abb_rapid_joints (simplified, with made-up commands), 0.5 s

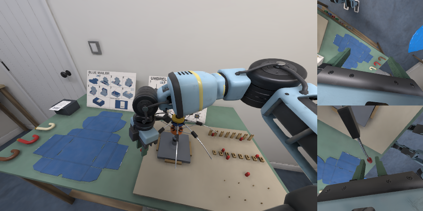R joints 129 19 -104 104 -72 70 148, 426 -4 986, -7 16 -98, -92 -39 1, 29. L joints 17 122 36 87 124 -115 17, 371 466 1291, 0 0 -100, 0 100 0, 110. Torso joints 431. Base. Head -12 36. Camera 186 -18 1357, 79 -17 -59, -21 -98 0
T_ROB_R: MoveAbsJ [129.5,18.9,-103.6,104.1,-71.7,70.1,147.5], v10, fine, tool0;
T_ROB_R: g_MoveTo 29.1;
T_ROB_L: MoveAbsJ [16.6,122.5,36.3,86.7,124.3,-115.1,17.4], v10, fine, tool0;
T_ROB_L: g_MoveTo 110.0;
Set_torso [431.2];
Set_base [0.0,0.0,0.0];
Set_head [-12.2,35.8];

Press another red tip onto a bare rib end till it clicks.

T_ROB_R: MoveAbsJ [133.1,22.6,-101.8,106.8,-68.1,73.0,147.2], v30, fine, tool0;
T_ROB_L: MoveAbsJ [16.5,122.4,36.2,87.1,124.3,-114.9,17.6], v10, fine, tool0;
Set_torso [432.8];
